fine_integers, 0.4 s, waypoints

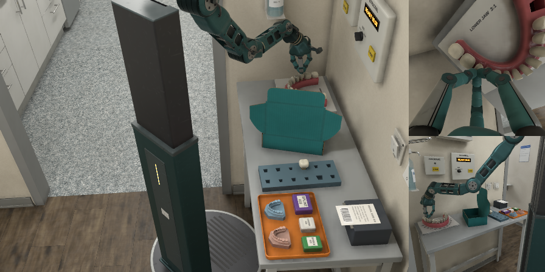R 643 17 94, 13 -5 -99, -92 37 -14, 0, tips 0 -8 153, 6 4 154, -6 4 154. Base. Camera -745 -1003 1135, 48 61 -63, 74 -67 -7
64314,1731,9422,-17165,25287,-1831,0,0,-819,15330,647,373,15378,-624,360,15377,0,0,0

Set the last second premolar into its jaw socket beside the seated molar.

64285,1733,7429,-17194,25313,-1810,0,0,-379,15148,31,-36,14964,114,-4,15028,-33,1,2
